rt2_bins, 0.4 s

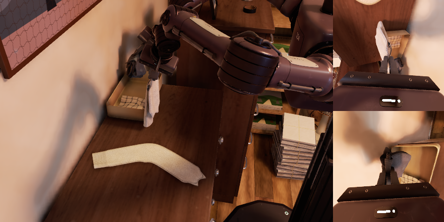R 702 -193 166, 67 0 -75, -75 0 -67, 10. L 572 64 230, 33 -41 -85, 93 0 36, 5. Base. Camera 332 947 766, 17 -78 -60, -98 -21 0

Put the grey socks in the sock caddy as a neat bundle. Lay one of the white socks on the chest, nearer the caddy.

0 135 128 122 128 128 128 243 123 128 114 133 124 124 240 128 128 128
